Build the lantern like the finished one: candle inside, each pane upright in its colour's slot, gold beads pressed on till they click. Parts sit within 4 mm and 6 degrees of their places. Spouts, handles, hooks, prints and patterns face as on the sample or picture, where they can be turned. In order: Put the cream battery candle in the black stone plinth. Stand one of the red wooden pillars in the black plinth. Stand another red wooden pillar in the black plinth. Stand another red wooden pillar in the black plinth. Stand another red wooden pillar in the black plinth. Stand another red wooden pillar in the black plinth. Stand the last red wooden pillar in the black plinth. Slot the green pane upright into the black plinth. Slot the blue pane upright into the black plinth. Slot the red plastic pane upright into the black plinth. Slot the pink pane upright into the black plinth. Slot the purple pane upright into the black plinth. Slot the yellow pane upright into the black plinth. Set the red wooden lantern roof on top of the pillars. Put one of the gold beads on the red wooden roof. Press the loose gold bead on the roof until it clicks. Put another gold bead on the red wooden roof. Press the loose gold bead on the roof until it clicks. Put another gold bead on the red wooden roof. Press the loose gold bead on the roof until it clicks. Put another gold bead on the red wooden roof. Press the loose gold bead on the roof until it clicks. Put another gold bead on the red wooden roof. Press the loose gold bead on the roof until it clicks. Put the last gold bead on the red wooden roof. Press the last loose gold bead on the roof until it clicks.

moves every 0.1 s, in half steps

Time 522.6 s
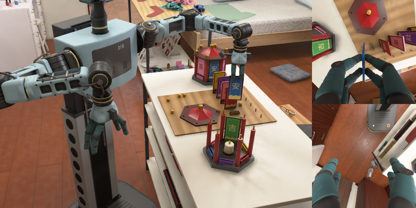C531 R463667475500600500567500574111t519434631i519566631m481566631r481434631e387623472 L594683612500600500520499598000t519506631i519491631m481492631r481507631e541634669

L452446406500552500500
L449452402500552502500e538508452
Re500494502 L449456400500552502500e539506444
L449458400500552502500
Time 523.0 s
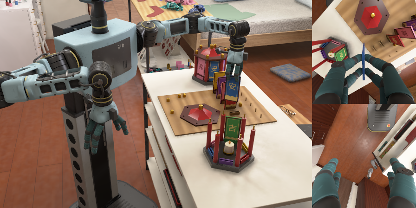C531 R463667475500600500567500574111t519434631i519566631m481566631r481434631e387622472 L586676597500600500547500588000t519506631i519491631m481492631r481507631e547635662

L449458400500550500500
L449456400498552500500
L447456400498550500500
L447458400498552500500
